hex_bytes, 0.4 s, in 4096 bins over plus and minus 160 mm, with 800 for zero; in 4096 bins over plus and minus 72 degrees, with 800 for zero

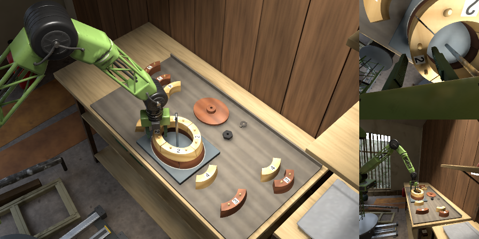R -118 1282 989, 0 100 0, 100 0 8, 58. Base. Camera 1372, -2 77 64, 100 2 0

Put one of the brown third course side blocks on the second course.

9E47F56078007FA866714800800800
